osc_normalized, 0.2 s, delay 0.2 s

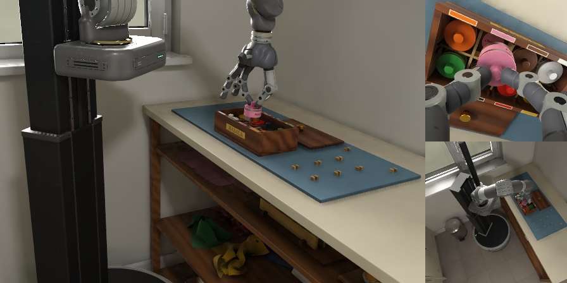R 408 245 157, -5 2 -100, -93 35 6, 9, tips 0 -17 175, 30 94 176, 0 15 178, -30 95 176. Base. Camera 737 -1137 516, -30 90 -33, 94 33 4

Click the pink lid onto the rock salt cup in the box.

[-0.003, 0.005, -0.192, -0.009, 0.005, 0.000, 1.00, 0.000, 0.000, 0.000, 0.000, 0.000, 0.000, 0.000, 0.000, 0.000, 0.000, 0.000, 0.000, 0.000, 0.000, 0.000]
